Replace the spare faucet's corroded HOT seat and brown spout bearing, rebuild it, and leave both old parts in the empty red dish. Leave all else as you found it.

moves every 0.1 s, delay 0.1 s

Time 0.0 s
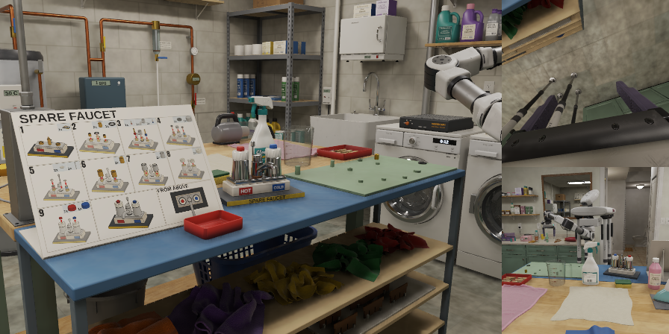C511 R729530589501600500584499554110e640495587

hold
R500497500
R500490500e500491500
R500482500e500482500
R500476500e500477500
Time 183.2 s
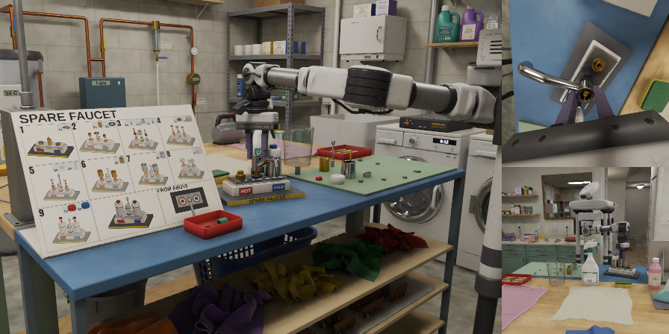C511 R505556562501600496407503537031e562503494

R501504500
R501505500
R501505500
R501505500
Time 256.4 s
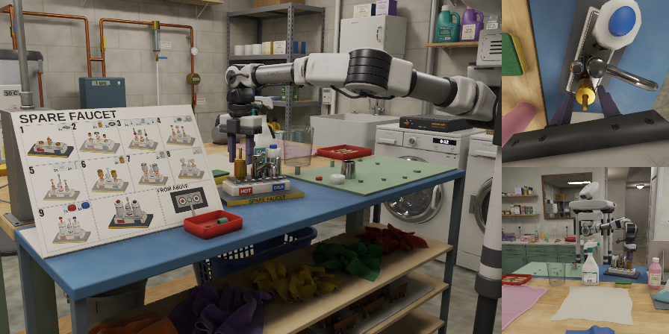C511 R494557556500600500589500454044e563494497

R500500500500446500500
R500500500500457500500
R500500500500471500460e500500500
R500500500500485500460
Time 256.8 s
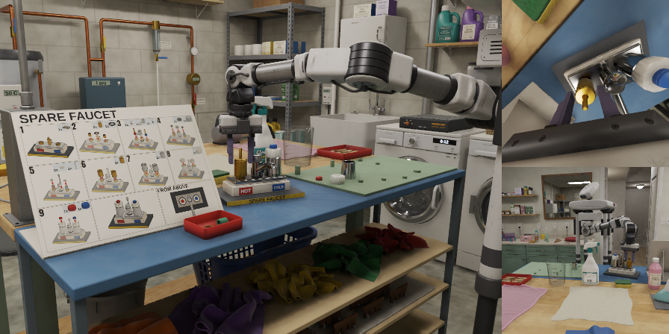C511 R494557556500600500596500529044e563491499

R500500500500495500460
R500500500500499500463
R500500500500503500500
R500500500500518500500
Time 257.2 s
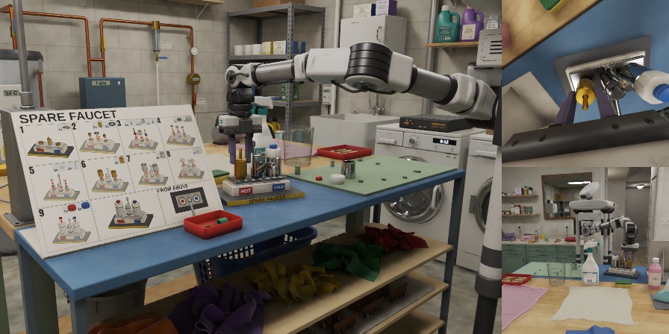C511 R494557557500600500591500542035e563492498

R500500500500535500500
R500500500500547500500
R500500500500553500500
R500500500500555500500
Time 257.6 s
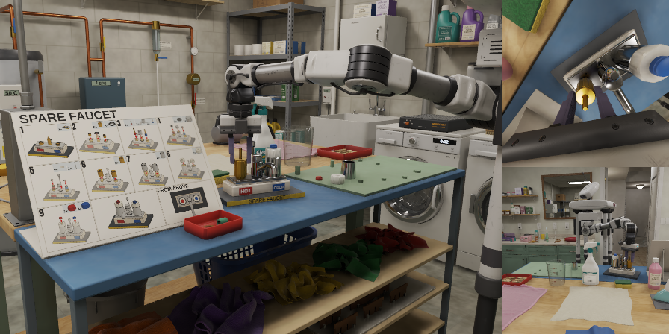C511 R494557557500600500600500497035e563493498

R500500500500556500500
R500500500500556500500
R500500500501556499500
R500500500500556499500
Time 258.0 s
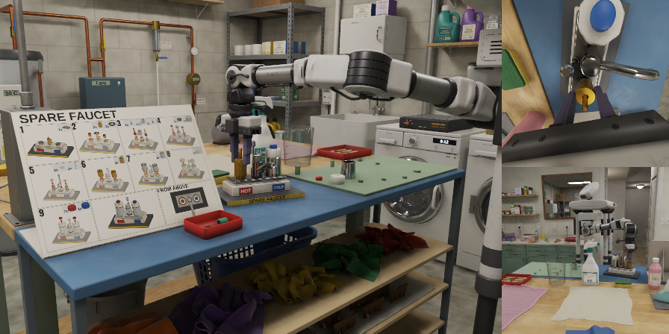C511 R494557556500600500565500424035e563496497

R500500500500556500500
R500500500500556500500
R500500500500556500500
R500500500500556500500
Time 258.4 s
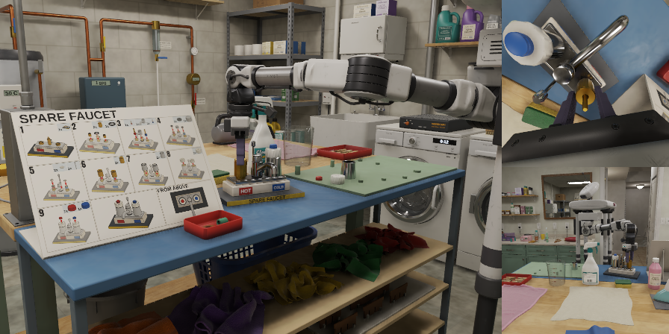C511 R494557556500600500486500401035e562498497

R500500501500556500500
R500500501500556499500
R500500501500556499500
R500500501501556500500
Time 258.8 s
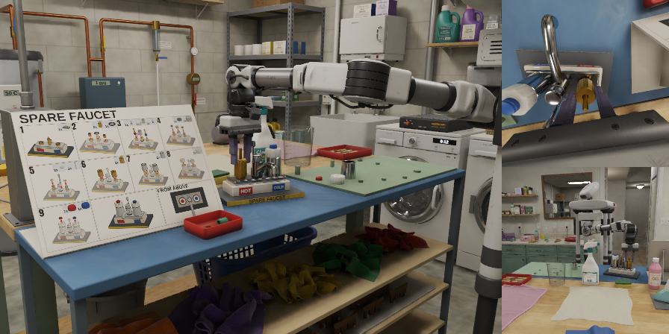C511 R494558556500600500417500444035e562500496

R500500501501556500500
R500500501500557499500
R500500501500557499500
R500500501500556499500
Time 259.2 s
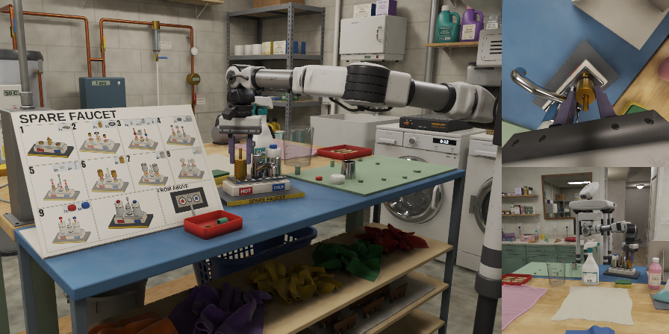C511 R494558556500600500403500526035e562502496

R500500501500556499500
R500500501500556499500
R500500501500556499500
R500500500500556499500
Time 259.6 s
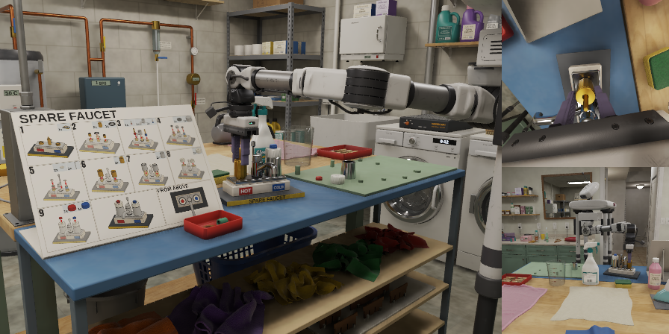C511 R494558556499600500455500589035e562503496

R500500500500554499500
R500500500500543500500
R500500500500530500500
R500500500500516500500
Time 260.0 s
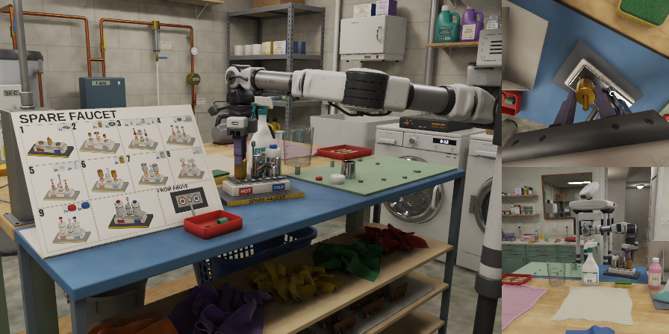C511 R494558556500600500529500596035e562504496

hold
hold
R500499500500500500510
R500499500500500500508
hold
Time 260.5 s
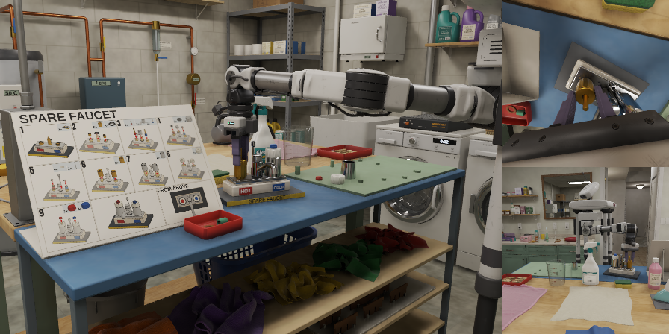C511 R494558556500600500542500591035e562504496

hold
R500501500500497500500
R500501500500482500500
R500500500500466500500
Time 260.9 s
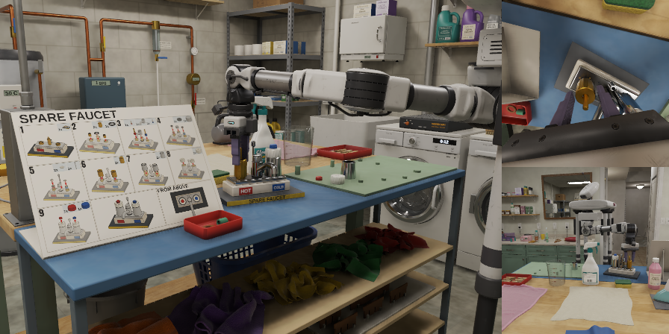C511 R494558556500600500541500591043e562504496

R500499500500454500500
R500500500500447500500
R500501500500444500500
R500500500500444500500
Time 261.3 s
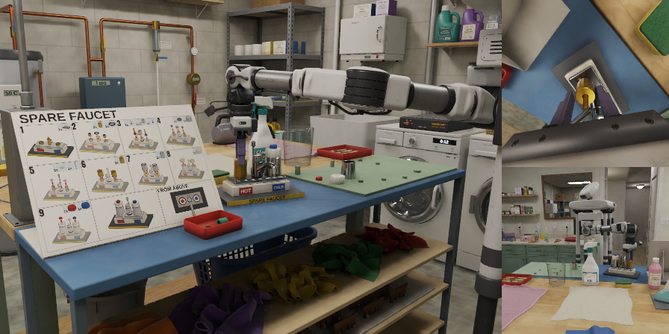C511 R494558556500600500478500598043e562503496

R500500500500444500500
R500500500500444500500
R500500500500444500500
R500500500500444500500
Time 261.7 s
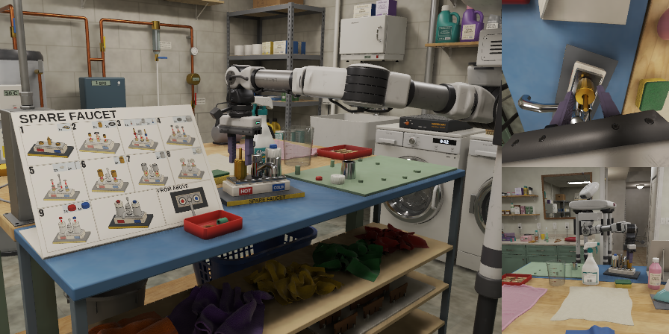C511 R494558556500600500412500548043e562502496

R500500500500444500500
R500500500500444500500
R500500500500444500500e500499500
R500500500500444500500
